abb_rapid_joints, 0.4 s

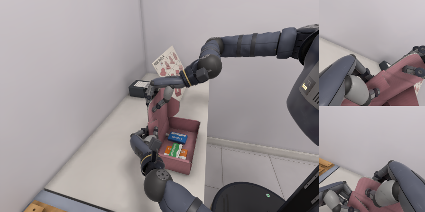R joints 81 21 -86 111 22 -78 99, 566 63 249, 37 33 -87, 92 -2 38, 0, tips 16 39 123, 21 52 125, 4 50 124, -12 49 122, -28 50 109. L joints 25 33 -31 91 109 -32 17, 577 71 160, -6 -99 -14, -100 6 0, 2, tips 14 -27 123, 20 -44 123, 4 -44 124, -13 -45 121, -28 -48 108. Torso joints 684. Base. Camera 413 461 543, 25 -79 -56, -96 -28 -4
T_ROB_R: MoveAbsJ [80.6,20.5,-85.8,111.5,21.5,-77.7,99.3], vmax, fine, tool0;
T_ROB_R: g_MoveTo 0.0;
T_ROB_R: Set_thumb [16.4,39.3,122.8];
T_ROB_R: Set_index [20.6,51.9,125.1];
T_ROB_R: Set_middle [4.3,50.4,124.3];
T_ROB_R: Set_ring [-12.2,48.8,121.5];
T_ROB_R: Set_little [-27.6,50.4,108.7];
T_ROB_L: MoveAbsJ [24.5,33.5,-31.5,90.8,108.6,-32.2,17.2], vmax, fine, tool0;
T_ROB_L: g_MoveTo 2.3;
T_ROB_L: Set_thumb [14.4,-27.0,123.3];
T_ROB_L: Set_index [19.6,-44.3,123.5];
T_ROB_L: Set_middle [4.2,-44.3,123.8];
T_ROB_L: Set_ring [-12.5,-45.5,120.5];
T_ROB_L: Set_little [-27.7,-48.2,108.3];
Set_torso [684.2];
Set_base [0.0,0.0,0.0];

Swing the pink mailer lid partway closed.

T_ROB_R: MoveAbsJ [77.4,20.1,-94.8,116.3,-3.4,-82.3,106.2], vmax, fine, tool0;
T_ROB_R: g_MoveTo 0.3;
T_ROB_R: Set_thumb [18.2,64.8,110.9];
T_ROB_R: Set_index [19.9,35.3,116.9];
T_ROB_R: Set_middle [5.1,43.4,120.3];
T_ROB_R: Set_ring [-11.5,44.9,119.6];
T_ROB_R: Set_little [-27.1,49.4,108.3];
T_ROB_L: MoveAbsJ [24.6,33.4,-31.5,90.6,108.4,-32.2,17.2], vmax, fine, tool0;
T_ROB_L: g_MoveTo 0.0;
T_ROB_L: Set_thumb [14.9,-53.9,113.5];
T_ROB_L: Set_index [19.7,-35.5,119.5];
T_ROB_L: Set_middle [6.1,-30.3,113.8];
T_ROB_L: Set_ring [-11.4,-43.5,119.5];
T_ROB_L: Set_little [-27.5,-48.4,108.6];
